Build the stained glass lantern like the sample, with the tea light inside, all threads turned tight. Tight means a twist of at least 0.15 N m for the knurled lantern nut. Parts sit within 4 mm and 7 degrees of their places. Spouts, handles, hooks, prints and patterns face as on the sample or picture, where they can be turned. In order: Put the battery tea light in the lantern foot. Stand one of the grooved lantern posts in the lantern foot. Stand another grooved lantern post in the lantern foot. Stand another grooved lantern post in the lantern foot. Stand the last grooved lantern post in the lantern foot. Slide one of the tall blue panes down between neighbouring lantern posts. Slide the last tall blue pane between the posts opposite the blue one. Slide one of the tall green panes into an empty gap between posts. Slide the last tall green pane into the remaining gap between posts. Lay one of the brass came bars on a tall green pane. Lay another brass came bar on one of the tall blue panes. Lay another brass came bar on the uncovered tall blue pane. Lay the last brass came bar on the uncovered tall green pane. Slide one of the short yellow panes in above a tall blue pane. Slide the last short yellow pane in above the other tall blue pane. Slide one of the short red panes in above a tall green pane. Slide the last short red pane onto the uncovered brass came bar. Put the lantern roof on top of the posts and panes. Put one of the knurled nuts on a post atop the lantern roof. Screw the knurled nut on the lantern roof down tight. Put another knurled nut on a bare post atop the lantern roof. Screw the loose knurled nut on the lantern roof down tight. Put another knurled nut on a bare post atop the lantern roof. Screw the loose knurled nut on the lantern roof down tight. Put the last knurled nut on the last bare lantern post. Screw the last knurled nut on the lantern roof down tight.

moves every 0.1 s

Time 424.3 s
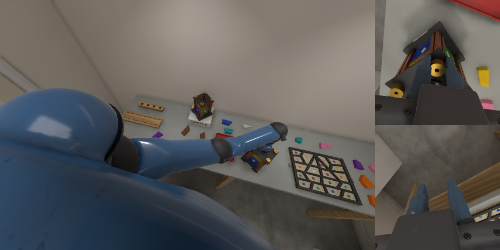C557 R686674190500600500422500563032e610636203 L605686323500600500513500599021e531618296

L500500500500522500500
L500500500500544500500
L499500500500552500500
L499500500500552500500
L499500500500552500500
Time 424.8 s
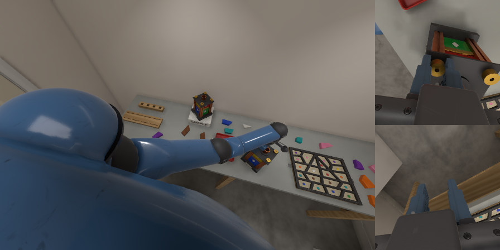C557 R686674190500600500422500563032e610636203 L605686323500600500582500558021e531618295

L499500500500553500500
L499500500500552500500
L499500500500552500500
L499500500500552500500
L499500500500552500500
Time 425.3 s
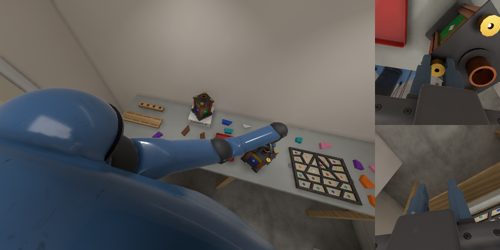C557 R686674190500600500422500563032e610636203 L605686323500600500593500463021e531618295

L499500500500552500500
L499500500500552500500
L499500500500553500500
L498500500500553500500
L498500500500552500500
